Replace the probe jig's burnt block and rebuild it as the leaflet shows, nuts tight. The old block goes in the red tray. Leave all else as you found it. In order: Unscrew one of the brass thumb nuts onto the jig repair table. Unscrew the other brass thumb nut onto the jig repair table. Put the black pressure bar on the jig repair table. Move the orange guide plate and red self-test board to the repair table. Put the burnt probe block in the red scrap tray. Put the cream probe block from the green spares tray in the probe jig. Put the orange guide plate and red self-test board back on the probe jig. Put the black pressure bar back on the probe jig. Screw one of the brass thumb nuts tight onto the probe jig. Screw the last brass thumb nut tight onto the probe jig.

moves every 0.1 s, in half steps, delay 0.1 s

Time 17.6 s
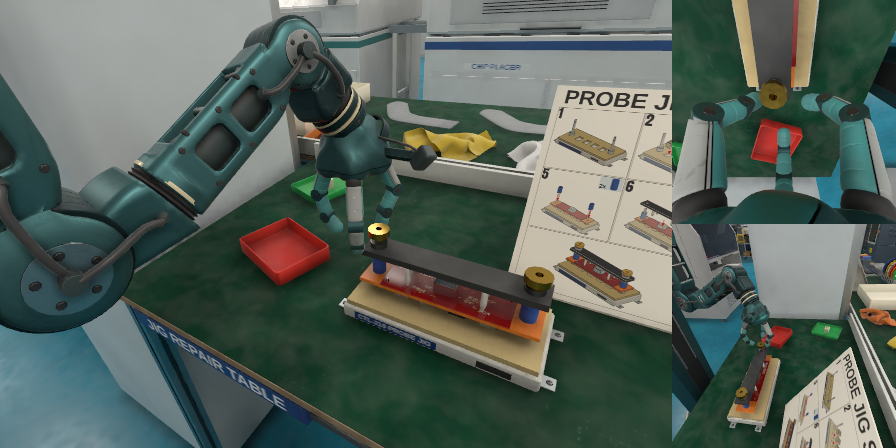C532 R502571358501600500412500453052t500464653i528516652m471517653e444537303

R492502452t500505499
R517500451
R543500455t500502500
R556500483t500496501
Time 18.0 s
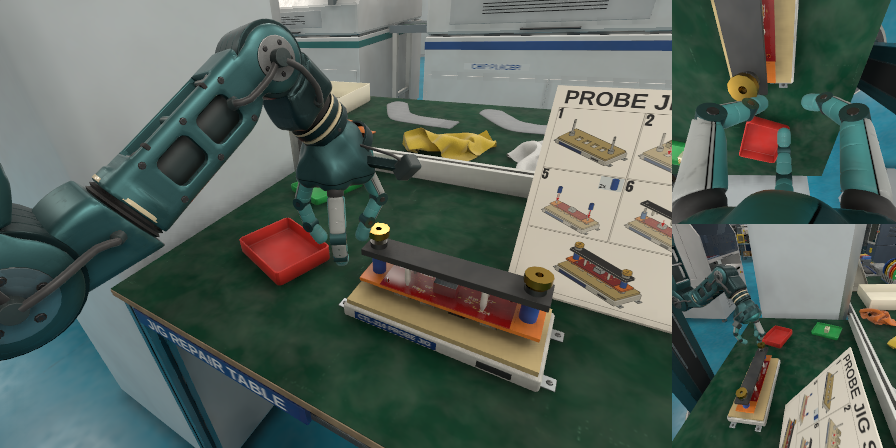C532 R497571351500600500412500452046t500471651i528516652m471517653e439537298

R553502512t500493502
R533502540t500492502
R508500550t500494501
R482498545
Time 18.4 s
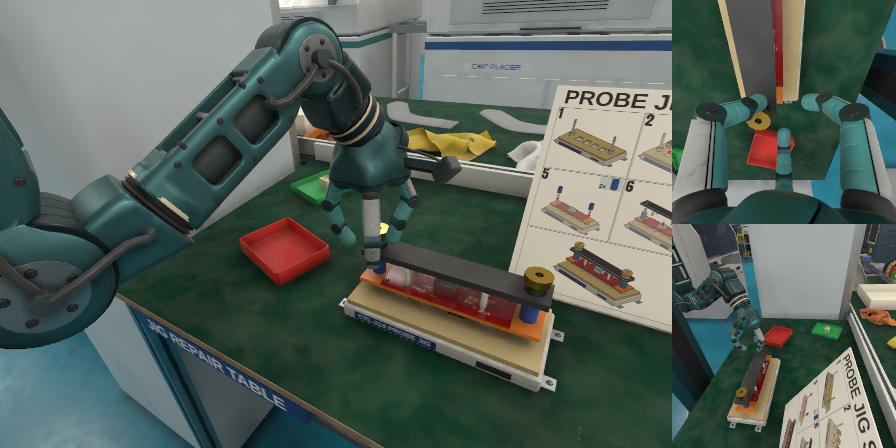C532 R506571351500600500412500453050t500467653i528516652m471517653e444537302

R466498528t500499500
R458498504t500502500
R461500484
R474500466t500503499
